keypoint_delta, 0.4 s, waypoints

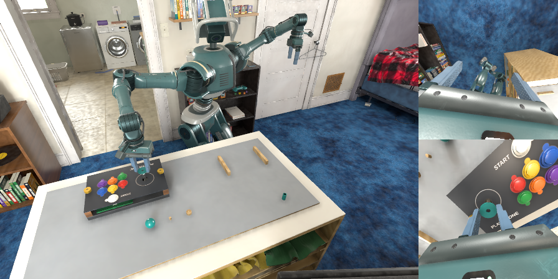R -275 595 642, 0 100 -1, -100 0 6, 36. L 485 405 1362, 0 100 0, -2 0 -100, 110. Base. Camera 1573, -1 58 81, 100 2 0

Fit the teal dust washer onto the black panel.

R500510499465499503536499498 L500500500 B500500500
